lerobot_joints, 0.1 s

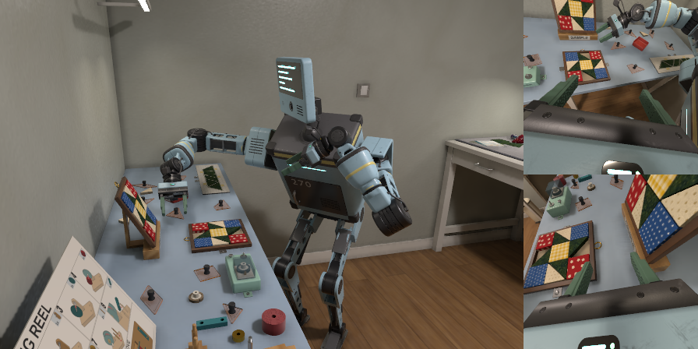R joints -33 104 61 103 -55 30 -39, 602 -343 70, 59 58 -56, 70 -72 -1, 68. L joints 108 28 -33 136 -96 85 29, 391 18 249, 27 -80 -54, -94 -34 3, 110. Torso joints 254. Base. Camera 1530 599 637, -81 -49 -31, -52 85 0
{"right_j1.pos": -32.8, "right_j2.pos": 103.8, "right_j3.pos": 61.2, "right_j4.pos": 103.3, "right_j5.pos": -54.8, "right_j6.pos": 30.3, "right_j7.pos": -38.8, "right_grip.pos": 62, "left_j1.pos": 107.8, "left_j2.pos": 27.5, "left_j3.pos": -33.4, "left_j4.pos": 136.1, "left_j5.pos": -96.5, "left_j6.pos": 84.9, "left_j7.pos": 29.5, "left_grip.pos": 100, "t1.pos": 254.0, "forward.pos": 0.0, "left.pos": 0.0, "turn_left.pos": 0.0}

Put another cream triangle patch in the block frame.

{"right_j1.pos": -34.4, "right_j2.pos": 100.9, "right_j3.pos": 63.3, "right_j4.pos": 96.0, "right_j5.pos": -46.0, "right_j6.pos": 37.2, "right_j7.pos": -51.4, "right_grip.pos": 62, "left_j1.pos": 107.8, "left_j2.pos": 27.5, "left_j3.pos": -33.5, "left_j4.pos": 136.1, "left_j5.pos": -96.5, "left_j6.pos": 84.9, "left_j7.pos": 29.4, "left_grip.pos": 100, "t1.pos": 254.0, "forward.pos": 0.0, "left.pos": 0.2, "turn_left.pos": 0.0}
